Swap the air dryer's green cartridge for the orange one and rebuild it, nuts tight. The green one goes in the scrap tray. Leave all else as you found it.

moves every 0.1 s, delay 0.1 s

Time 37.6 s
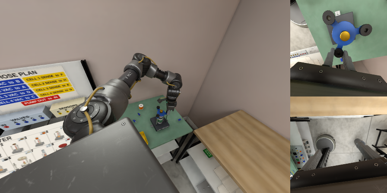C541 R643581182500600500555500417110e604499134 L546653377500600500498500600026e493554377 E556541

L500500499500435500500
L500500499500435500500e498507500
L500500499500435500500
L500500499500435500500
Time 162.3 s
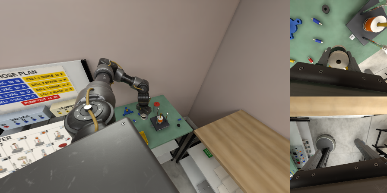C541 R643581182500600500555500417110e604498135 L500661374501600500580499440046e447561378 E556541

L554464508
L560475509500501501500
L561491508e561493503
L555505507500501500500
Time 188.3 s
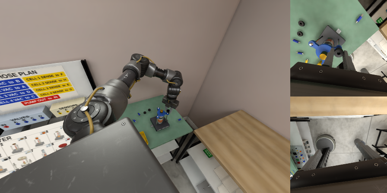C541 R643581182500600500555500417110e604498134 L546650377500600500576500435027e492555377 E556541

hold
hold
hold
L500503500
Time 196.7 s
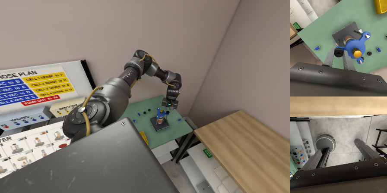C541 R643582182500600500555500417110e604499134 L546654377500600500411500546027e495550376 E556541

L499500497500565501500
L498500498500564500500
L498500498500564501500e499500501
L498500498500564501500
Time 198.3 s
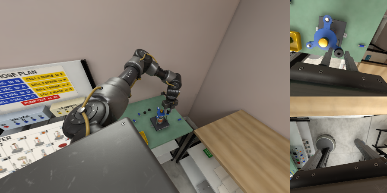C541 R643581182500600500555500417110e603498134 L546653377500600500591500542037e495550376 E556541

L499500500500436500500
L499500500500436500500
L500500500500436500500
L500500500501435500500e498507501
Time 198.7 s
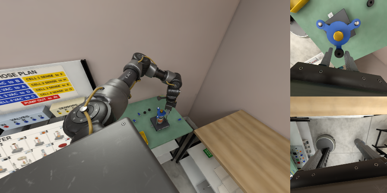C541 R643581182500600500555500417110e603498134 L546653377500600499529501596037e493555377 E556541

L500500500500435500500
L500500500500435500500
L500500500500435500500
L500500499500436500500
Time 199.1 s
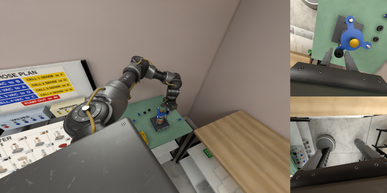C541 R643581182500600500555500417110e604499134 L546654377500600500445500583037e491558378 E556541

L500500500500436500500
L500500500500436500500e499505500
L500500500500435500500e502498500
L500500500500435500500
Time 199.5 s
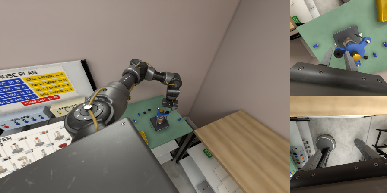C541 R643581182500600500555500417110e604498134 L546653377500600500401500512037e490562377 E556541

L500499500500435500500e501500500
L499500500500435500500e500498500
L500500500499436500500
L500500500499436500500e501499500
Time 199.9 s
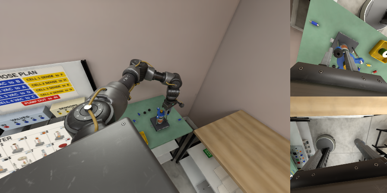C541 R643582182500600500555500417110e604499134 L546654377500600500427501432037e490562378 E556541

L500500500500435500500
L500499500500435500500e499501500
L500500499500436500500e501498500
L499500500500436500500
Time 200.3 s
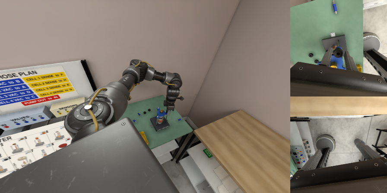C541 R643582182500600500555500417110e604499134 L546654377500600500505500400037e490562378 E556541

L500500500500439500463e500502500
L500500500499459500500
L500500500499482500500
hold
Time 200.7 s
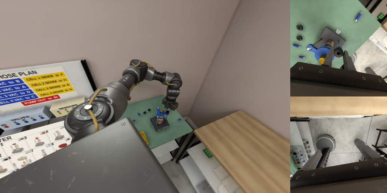C541 R643581182500600500555500417110e604498134 L546653377500600500573500431027e490562378 E556541

L500500499500504500500
L500500499500525500500
L500500499500547500500
L500500499500561500500e503491500
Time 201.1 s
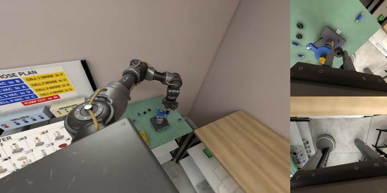C541 R643581182500600500555500417110e604498134 L546653377500600500568500426026e490562377 E556541

L500500499500565500500
L500500499500565500500
L500500499500565500500
L500500498500565500500e505490500
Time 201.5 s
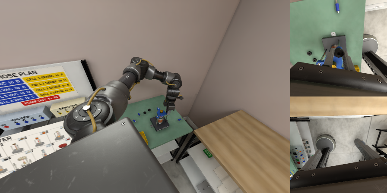C541 R643581182500600500555500417110e604499134 L546653377500600500491500400026e491559377 E556541

L500500498500565500500
L500500498500566500500
L500500498500566500500e504490499
L500500498500565500500
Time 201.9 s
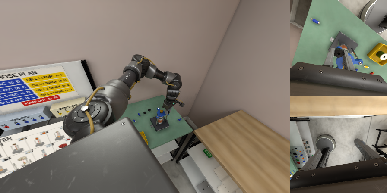C541 R643582182500600500555500417110e604499134 L546654377500600500418500443026e492556377 E556541

L500500498500565500500
L500500498500566500500e506488498
L499500498500566500500e503493499
L499500498500565500500
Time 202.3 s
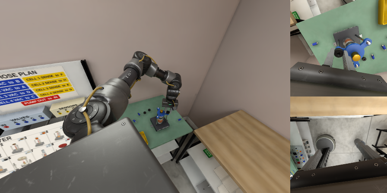C541 R643581182500600500555500417110e604498134 L546654377500600500403500526026e494551377 E556541

L499500498500564500500e500498500
L499500498500564500500e500502500
L499500498500565500500
L499500498500565500500e500503500
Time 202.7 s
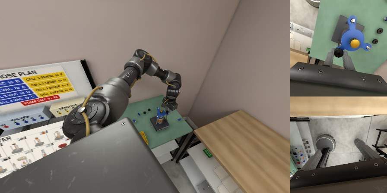C541 R643581182500600500555500417110e603498134 L546653377500600500458501591026e494550376 E556541

L499500498501565500500
L499500499500564500500e500501500
L499500499500565500500
L499500499500565500500e500502500
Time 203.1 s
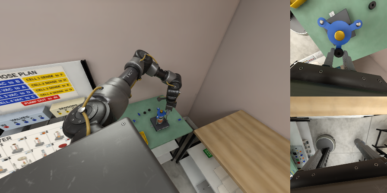C541 R643582182500600500555500417110e604499134 L546654377500600500532500595026e495550376 E556541

L499500499500561500510
L499500499500541500500
hold
L500500499500504500500
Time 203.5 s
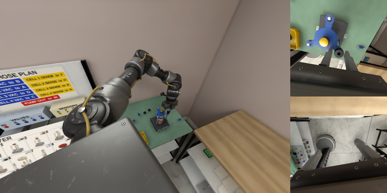C541 R643581182500600500555500417110e604499134 L546654377500600500593500536036e495550376 E556541

L500500500
hold
hold
hold
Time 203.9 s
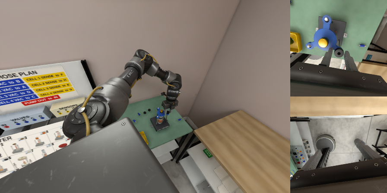C541 R643582182500600500555500417110e604499134 L546654377500600500594500533036e495550376 E556541

L500500500500475500500
L500500500500451500500
L500500500500437500500
L499500500500437500500
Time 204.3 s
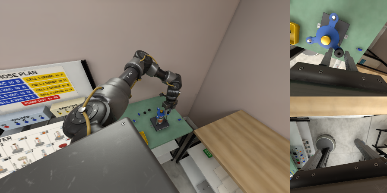C541 R643581182500600500555500417110e604499134 L546654377500600500580500560036e495552377 E556541

L499500500500435500500
L500500500500435500500
L500500500501435500500
L500500500500435500500
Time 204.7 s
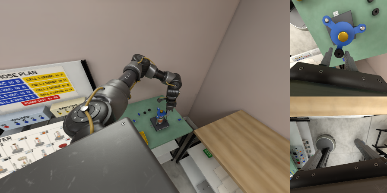C541 R643581182500600500555500417110e604499134 L546654377500600499507501600036e492556377 E556541

L500500500500436500500e499507501
L500500500500435500500
L500500499500436501500
L500500499500436500500
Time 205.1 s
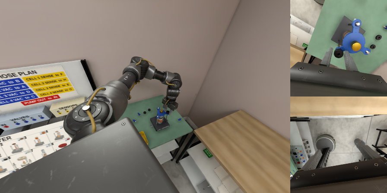C541 R643581182500600500555500417110e603498134 L546653377500600500428500569036e491559378 E556541

L500500500500436500500e500506500
L499500500500435500500e500499500
L500499500500435500500
L500500500500435500500e500501500
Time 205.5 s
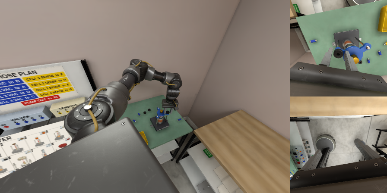C541 R643581182500600500555500417110e604498134 L546654377500600500400500490036e490562377 E556541

L500500500500436500500e501499500
L500500500500436500500
L500499500500435500500e501498500
L499500500500435500500
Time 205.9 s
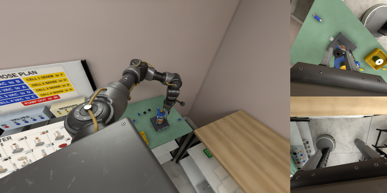C541 R643582182500600500555500417110e604499134 L546654377500600500443500418036e490562377 E556541

L500500500500435500500e500502500
L500500500499436500500e500499500
L500500500499435500500
L500500500500439500464e500501500
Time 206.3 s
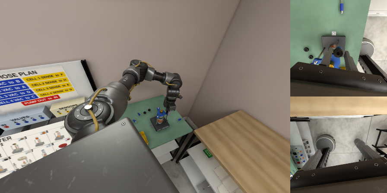C541 R643581182500600500555500417110e604499134 L546654377500600500526500403036e490562378 E556541

L499500500500459500500
L500500500500482500500
hold
L500500500500504500500
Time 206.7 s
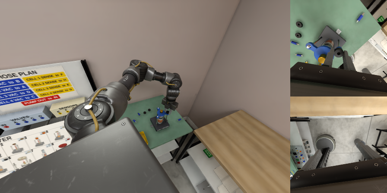C541 R643581182500600500555500417110e604498134 L546654377500600500574500433027e490563377 E556541

L500500500500525500500
L500500500500547500500
L500500499500561500500
L501500499500564500500e505491500
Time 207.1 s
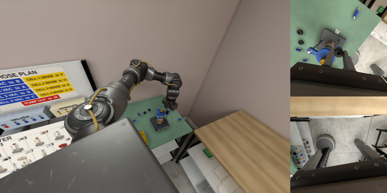C541 R643581182500600500555500417110e604498134 L546654377500600500561500420027e490562378 E556541

L501500499500565500500
L501500499500565500500
L501500498500565500500e504489499
L501500498500565500500
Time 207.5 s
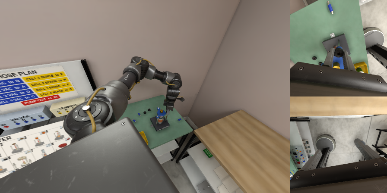C541 R643581182500600500555500417110e604498134 L546653377500600500469500405027e492558377 E556541

L501500498500564500500
L500500498500565500500
L500500497500565500500e504489500
L500500497500564500500
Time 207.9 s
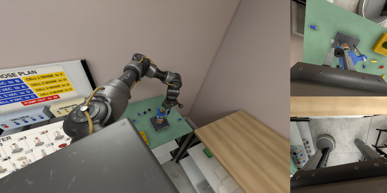C541 R643581182500600500555500417110e604498134 L546653377500600500407500463027e493555377 E556541

L500500497500565500500
L500500497500565500500
L499500497500565500500e502497499
L499500497500564500500
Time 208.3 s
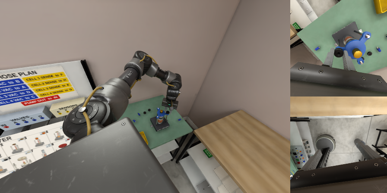C541 R643581182500600500555500417110e604499134 L546654377500600500412500547027e495551376 E556541

L499500497500564500500e500499500
L498500498500565500500
L498500498500566500500e499503500
L498500498500566500500
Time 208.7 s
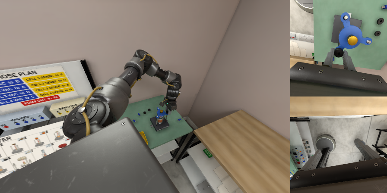C541 R643581182500600500555500417110e603498134 L546654377500600500478500597027e495550376 E556541

L498500498500565500500e498502501
L498500499500564500500
L498500499500564500500e498502501
L498500499500561500510
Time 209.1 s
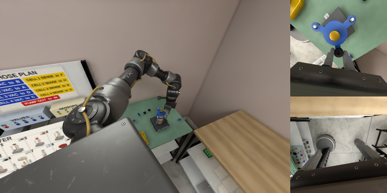C541 R643582182500600500555500417110e604499134 L546655377500600500561500580027e495551376 E556541

L499500500500541500509
L499500500500518500500
L499499500
hold
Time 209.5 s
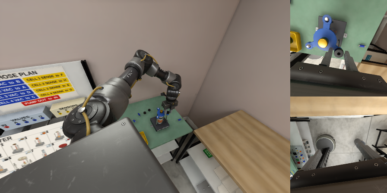C541 R643582182500600500555500417110e604499134 L546655377500600500594500533036e495550376 E556541

hold
hold
L500500500500476500500
L500500500500452500500
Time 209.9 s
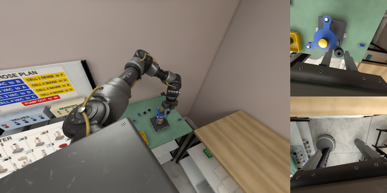C541 R643582182500600500555500417110e604499134 L546654377500600500594500535036e495550376 E556541

L500500500500437500500
L499500500500435500500
L500500500500435500500
L500501500500435500500
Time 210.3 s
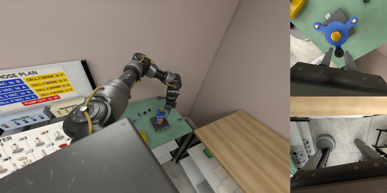C541 R643582182500600500555500417110e604499134 L546654377500600500539500592036e493554377 E556541

L500500500500435501500
L500500500500436501500
L500500500500436500500
L500500500500436500500e496507500
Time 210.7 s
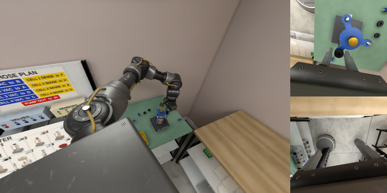C541 R643582182500600500555500417110e604499134 L546654377500600500454500589036e492559377 E556541

L499500500500436500500
L500500500500436500500
L500501500500435500500
L500500500500435500500e502500501
